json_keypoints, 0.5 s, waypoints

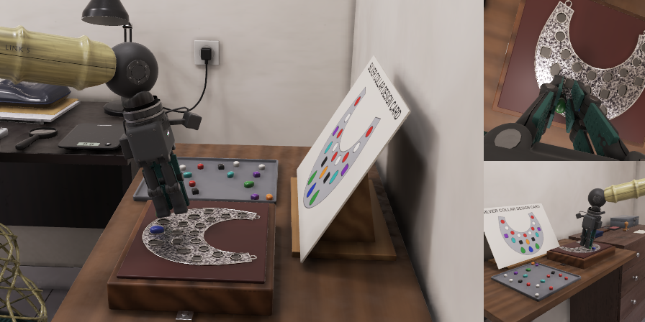R 783 -343 932, 24 5 -97, 18 -98 0, 16. Base. Camera 1123 -1292 1380, -21 91 -35, 97 23 1
{"arm": {"points": [754.2, -348.1, 1048.6, 780.3, -325.0, 932.4, 786.6, -360.3, 932.3]}, "base": [0.0, 0.0, 0.000]}

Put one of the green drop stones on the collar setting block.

{"arm": {"points": [752.8, -348.6, 1042.4, 780.3, -329.0, 926.3, 785.4, -357.6, 926.3]}}
